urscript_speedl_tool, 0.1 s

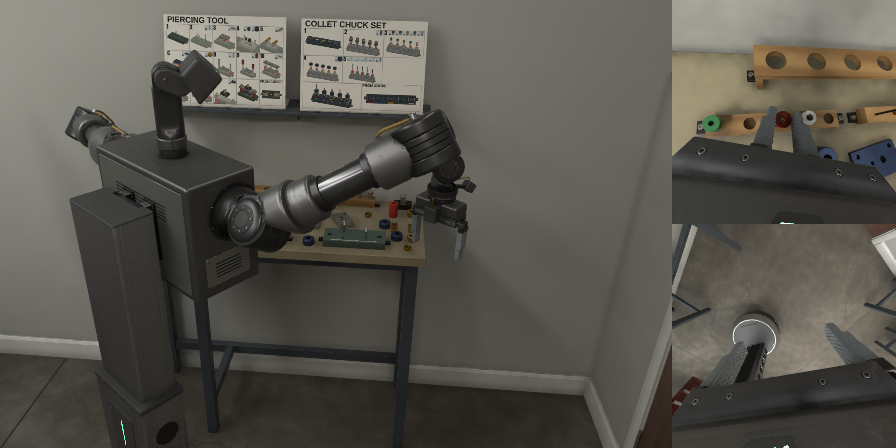R 248 715 1270, 0 100 0, 73 0 -68, 110. L -531 962 2089, 23 75 63, 94 0 -34, 22. Base. Camera 1032, 1 46 89, 100 -1 0

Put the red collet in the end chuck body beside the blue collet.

speedl(in_tool([0.000, 0.000, 0.000, 0.00, 0.00, 0.00]), a=5) # right
rq_move(0) # right
speedl(in_tool([-0.058, 0.093, -0.168, 0.00, 0.00, 0.00]), a=5) # left
rq_move(255) # left
set_base([0.000, 0.000, 0.00])
